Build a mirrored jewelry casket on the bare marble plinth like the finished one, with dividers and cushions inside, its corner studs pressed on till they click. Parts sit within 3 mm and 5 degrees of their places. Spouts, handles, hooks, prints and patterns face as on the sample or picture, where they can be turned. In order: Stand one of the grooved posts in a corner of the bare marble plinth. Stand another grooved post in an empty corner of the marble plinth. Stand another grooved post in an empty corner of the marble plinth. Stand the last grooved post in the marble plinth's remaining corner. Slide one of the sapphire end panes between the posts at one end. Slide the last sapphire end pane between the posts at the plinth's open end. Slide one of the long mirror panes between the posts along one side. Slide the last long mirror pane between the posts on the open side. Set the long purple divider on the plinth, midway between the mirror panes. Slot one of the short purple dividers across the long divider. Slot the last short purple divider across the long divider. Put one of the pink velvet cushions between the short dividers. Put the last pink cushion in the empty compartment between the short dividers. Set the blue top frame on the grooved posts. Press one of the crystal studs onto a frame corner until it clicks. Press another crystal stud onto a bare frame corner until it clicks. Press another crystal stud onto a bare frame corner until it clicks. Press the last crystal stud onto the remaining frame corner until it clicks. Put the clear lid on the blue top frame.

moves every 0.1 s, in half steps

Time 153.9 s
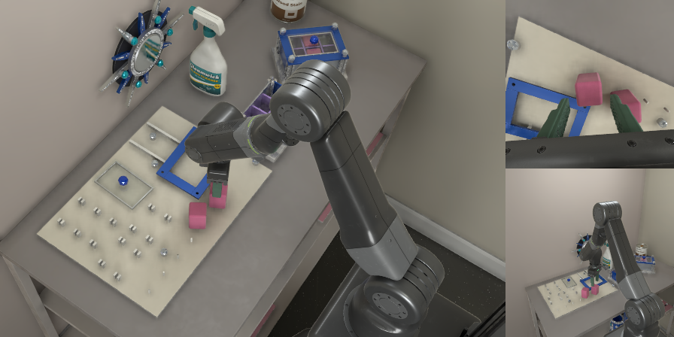C557 R501839460500600500491500400055e535706417

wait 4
R502500501
hold
hold
hold
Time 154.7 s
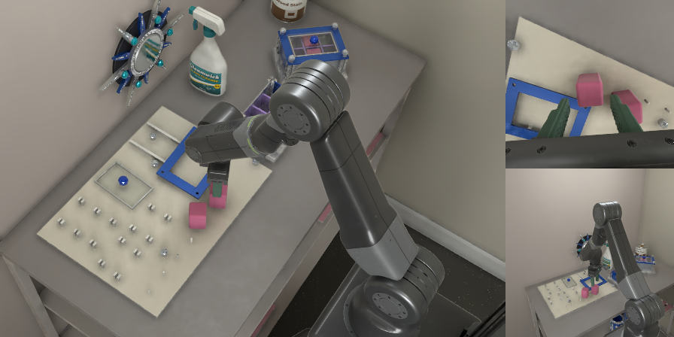C557 R502840461500600500491500400055e535706417

R504510498
R504520498
R503526500
R503524500
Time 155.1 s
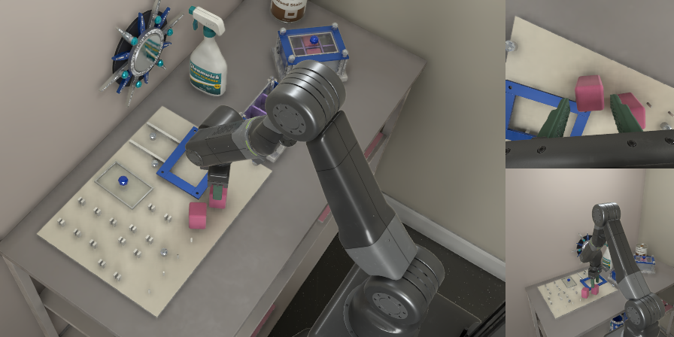C557 R502843461500600500491500400055e533708419

R501514498
R501504498
hold
R501498498500500500480
R501498498
hold
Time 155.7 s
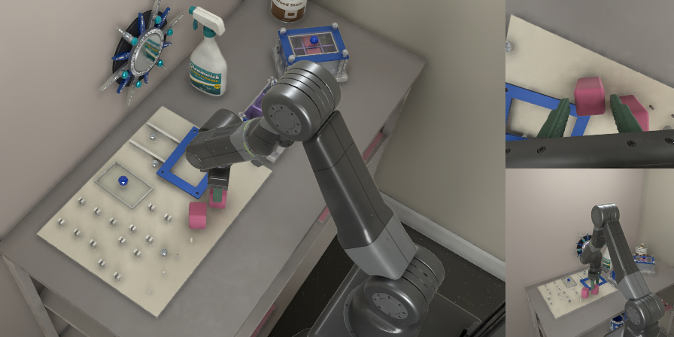C557 R502845461500600500491500400055e532709420

hold
hold
hold
hold
